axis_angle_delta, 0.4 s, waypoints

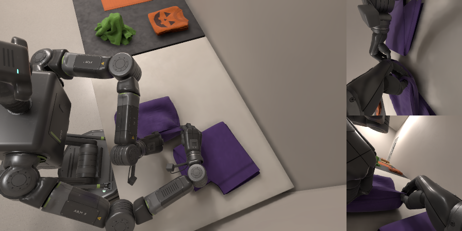R 585 -20 852, -19 64 -74, 17 77 62, 0, tips 18 50 120, 20 60 127, 4 53 124, -13 50 122, -28 52 110. L 447 -65 850, -15 52 -84, -99 -6 14, 0, tips 15 -46 122, 26 -58 126, 4 -60 126, -13 -54 122, -27 -53 109. Base. Camera 509 -327 1682, 4 42 -91, 100 -7 2

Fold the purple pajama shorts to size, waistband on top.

right position: 0.2 -0.2 -0.1; rotation: 0.81 -0.53 -0.25 0.5; thumb: 0.2 2.4 -1.4; index: -0.1 -2.5 -1.1; middle: 0.1 -0.8 -0.4; ring: 0.0 0.0 0.0; little: 0.0 0.1 0.0
left position: -0.1 -0.4 -0.3; rotation: 0.64 0.74 -0.19 0.7; thumb: 0.5 -2.8 -1.7; index: -0.6 2.1 -1.0; middle: 0.1 1.3 -0.6; ring: 0.0 0.1 -0.1; little: 0.0 0.0 0.0
base: 0.0 0.0 0.0
